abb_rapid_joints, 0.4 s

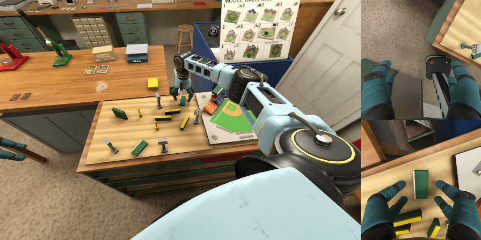R joints 72 40 -76 53 77 -83 144, 592 -354 48, 0 0 -100, -67 -74 0, 58, tips 19 -37 131, 19 37 131, -19 37 131, -19 -37 131. L joints 72 58 -50 101 -95 115 -51, 467 307 248, 0 0 -100, 0 -100 0, 112, tips 19 66 131, 19 -66 131, -19 -66 131, -19 66 131. Torso joints 687. Base. Head -32 53. Camera 117 -39 579, 51 -32 -80, -53 -85 0
T_ROB_R: MoveAbsJ [71.8,39.7,-75.7,52.8,77.5,-83.3,144.1], vmax, fine, tool0;
T_ROB_R: g_MoveTo 57.7;
T_ROB_R: Set_thumb [18.7,-36.9,131.3];
T_ROB_R: Set_index [18.6,37.1,131.3];
T_ROB_R: Set_middle [-18.6,36.9,131.3];
T_ROB_R: Set_ring [-18.6,-36.7,131.3];
T_ROB_L: MoveAbsJ [71.6,58.1,-49.9,101.4,-95.3,115.4,-51.3], vmax, fine, tool0;
T_ROB_L: g_MoveTo 111.7;
T_ROB_L: Set_thumb [18.6,66.1,131.0];
T_ROB_L: Set_index [18.6,-66.1,131.0];
T_ROB_L: Set_middle [-18.6,-66.1,131.0];
T_ROB_L: Set_ring [-18.6,66.1,131.0];
Set_torso [687.1];
Set_base [0.0,0.0,0.0];
Set_head [-32.1,52.6];

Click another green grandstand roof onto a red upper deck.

T_ROB_R: MoveAbsJ [69.7,38.2,-75.7,50.0,77.0,-80.7,143.0], vmax, fine, tool0;
T_ROB_R: g_MoveTo 41.7;
T_ROB_R: Set_thumb [18.7,-28.0,131.3];
T_ROB_R: Set_index [18.6,28.6,131.3];
T_ROB_R: Set_middle [-18.6,28.3,131.3];
T_ROB_R: Set_ring [-18.6,-28.1,131.3];
Set_base [0.0,-0.1,0.0];
Set_head [-32.0,52.6];
